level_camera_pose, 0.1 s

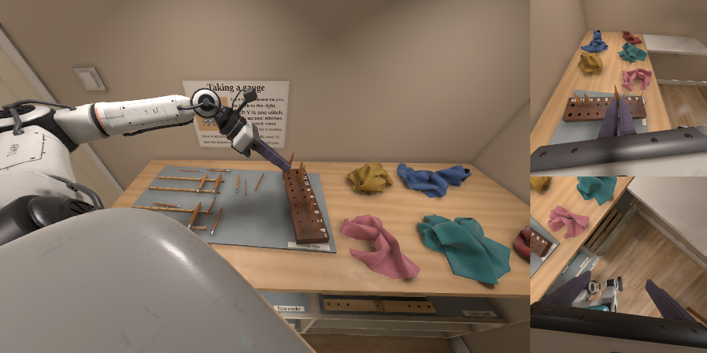R 344 213 -122, 7 99 13, 51 8 -86, 128. L 58 314 406, 75 66 -4, 9 -16 -98, 6. Base. Head 42 41. Camera 544, 0 66 75, 100 0 0
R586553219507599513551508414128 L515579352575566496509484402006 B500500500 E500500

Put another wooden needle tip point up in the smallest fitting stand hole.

L520586352581559500507491401000 E499500
